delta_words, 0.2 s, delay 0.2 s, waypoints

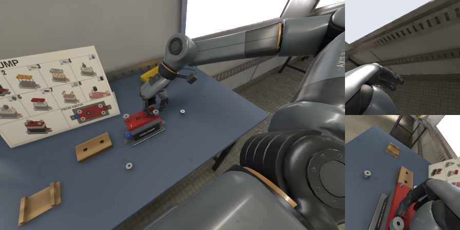R -65 346 335, 1 100 -1, -94 0 -35, 14, tips 16 25 123, 25 67 125, 6 44 67, -13 42 61. L -620 274 -150, -1 100 0, 97 1 -23, 96, tips 17 13 122, 29 -106 123, 6 -107 125, -18 -107 121. Base. Camera 1286, 0 74 67, 100 0 0

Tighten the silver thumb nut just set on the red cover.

R left 2 up 11 near 2 ccw 45 open 1t500500500i500501500m500500507r500499505 L right 0 tipaway 0 B500500501
